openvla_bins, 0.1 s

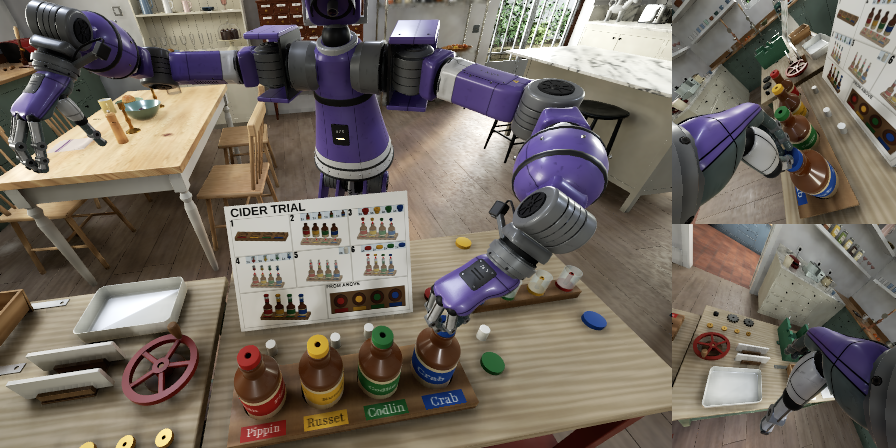R -510 -138 578, 3 78 62, -36 59 -72, 96, tips 15 -12 123, 21 106 124, 4 106 125, -13 107 122. L 187 161 504, 3 79 62, 95 -20 22, 5, tips 16 -38 122, 23 -59 125, 6 -58 124, -10 -41 63. Base. Camera 643, -4 -78 -62

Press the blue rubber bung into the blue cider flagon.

128 128 128 128 128 128 255 128 128 128 128 128 128 128 128 128 128 128 128 128 129 128 128 128 128 0 128 130 129 128 128 128 128 127 128 128 128 127 128 128 128
